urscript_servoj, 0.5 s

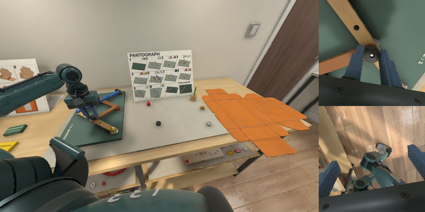R joints 85 109 -74 131 -81 98 -100, 248 -431 112, 0 0 -100, -84 -55 0, 110. L joints 126 100 -118 114 88 -99 -124, 316 475 72, -1 0 -100, -65 76 0, 25. Torso joints 308. Base. Camera 108 34 427, 72 31 -63, 40 -92 0
servoj([1.4879, 1.9084, -1.2830, 2.2909, -1.4092, 1.7074, -1.7528]) # right
rq_move(0) # right
servoj([2.2013, 1.7435, -2.0680, 1.9969, 1.5364, -1.7329, -2.1606]) # left
rq_move(198) # left
set_torso([0.308])
set_base([0.000, 0.000, 0.0000])

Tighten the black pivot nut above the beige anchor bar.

servoj([1.4880, 1.9078, -1.2820, 2.2904, -1.4084, 1.7087, -1.7525]) # right
servoj([2.2098, 1.7442, -2.0749, 2.0026, 1.5237, -1.7322, -2.8965]) # left
rq_move(221) # left
set_base([0.000, 0.000, -0.0003])
